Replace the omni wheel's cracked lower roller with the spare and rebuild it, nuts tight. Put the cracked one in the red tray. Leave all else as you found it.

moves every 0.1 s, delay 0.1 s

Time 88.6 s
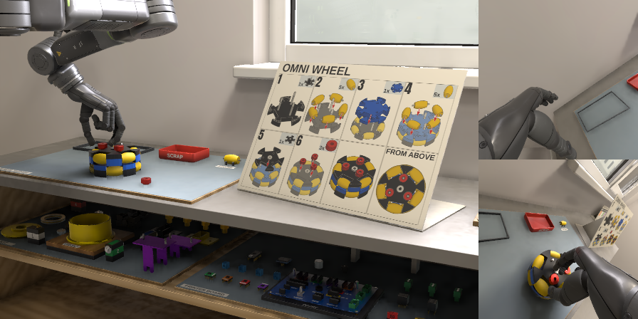C513 R418571608499600500600501500031t515524625i523570626m506570625r490540566l479539559e455499564 L388521667500600500452500412096t515512623i521394624m504394625r487393622l472396602e315520630

R500499500500555499500e476490515
R500498500500555500500e483498510
R501498500500556500500
R501499499500555500500
R501500499500555500500
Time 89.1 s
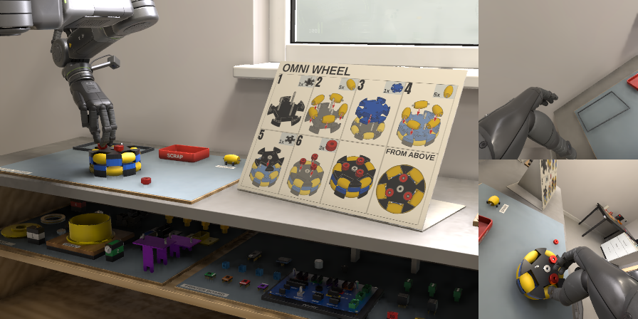C513 R418571608500600500553500415031t515524625i523570626m506570625r490540566l479539560e444496571 L388522667500600500452500412096t515512623i521394624m504394625r487393622l472396602e315520630

R502499499501555500500
R502499498501555500500
R501500498501555501500
R501500498500555501500
R501500498500554500500
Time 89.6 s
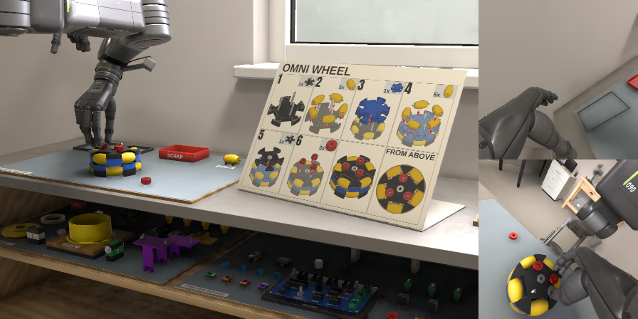C513 R418571608500600500456500410031t515524625i523570626m506570625r490540566l479539560e452503566 L388522667500600500452500412096t515512623i521394624m504394625r487393622l472396602e315520630

R501500499501555500500
R501500498501555500500
R500500498501555500500
R500500498501554500500
R499500498501553500500
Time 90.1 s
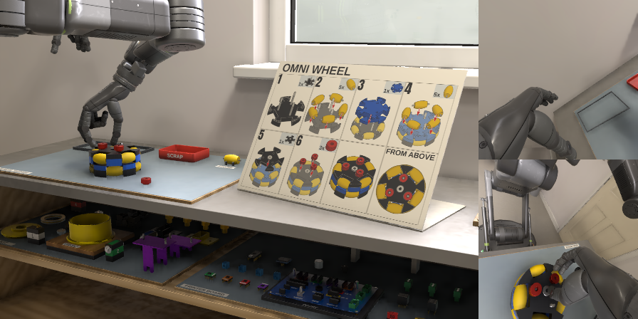C513 R419572608501600499401501489031t515524625i523570626m506570625r490540566l479539560e470505549 L389522667500600500452500412096t515512623i521394624m504394625r487393622l472396602e315520630

R499500498501551501500
R498500499502546500500e513474479
R498499499502536500500
R498498499501526500500
R498499499500515501500
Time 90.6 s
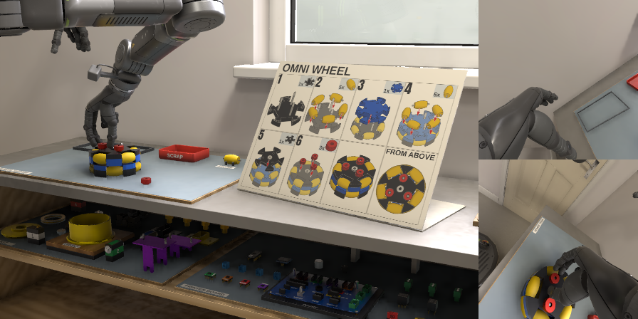C513 R419572608500600500423500564031t515524625i523570626m506570625r490540566l479539560e479495536 L389521667500600500452500412096t515512623i521394624m504394625r487393622l472396602e315520630

hold
hold
hold
Rt500507500i500494500m500495500
R499499498500499499500
Rt500506500i500494500m500495500
